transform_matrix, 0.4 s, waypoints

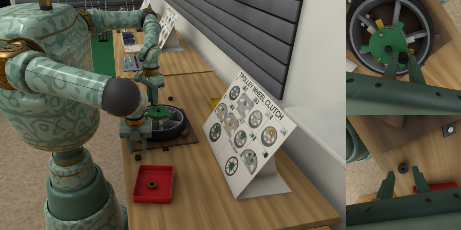R 317 -89 32, -1 0 -100, 100 9 -1, 38. L 350 148 118, 0 0 -100, -72 70 0, 22. Base. Camera 504 -908 679, -6 86 -51, 100 6 -1
right matrix: -0.092 0.996 -0.006 0.317 0.996 0.092 0.002 -0.089 0.002 -0.006 -1.000 0.032; gripper: 0.038
left matrix: -0.699 -0.716 0.002 0.350 -0.716 0.699 -0.002 0.148 0.000 -0.003 -1.000 0.118; gripper: 0.022
base: 0.000 0.000 0.000

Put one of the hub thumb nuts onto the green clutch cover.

left matrix: -0.699 -0.715 0.002 0.350 -0.715 0.699 -0.002 0.147 0.000 -0.003 -1.000 0.109; gripper: 0.000
